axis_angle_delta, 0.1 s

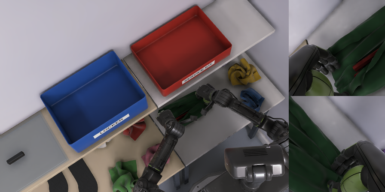R 496 -174 16, 2 0 -100, 99 13 2, 20, tips 14 27 124, 21 63 125, 4 61 126, -13 61 122, -28 66 109. L 494 29 16, -1 1 -100, -99 14 1, 50, tips 15 -12 124, 21 -77 125, 4 -77 125, -13 -79 122, -28 -82 110. Base. Camera -57 321 1932, 36 -13 -92, -55 -83 -10

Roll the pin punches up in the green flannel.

right position: -0.1 -0.1 -0.3; gripper: 1.1; thumb: 0.1 0.4 0.0; index: 0.0 -0.5 0.0; middle: 0.0 -0.6 0.0; ring: 0.0 -0.6 0.0; little: 0.0 -0.6 0.0
left position: 0.0 0.0 -0.2; rotation: -1.00 0.05 -0.03 0.1; gripper: 4.1; thumb: 0.0 -0.5 0.0; index: 0.0 0.5 0.0; middle: 0.0 0.5 0.0; ring: 0.0 0.6 0.0; little: 0.0 0.4 0.0
base: 0.0 0.0 0.0
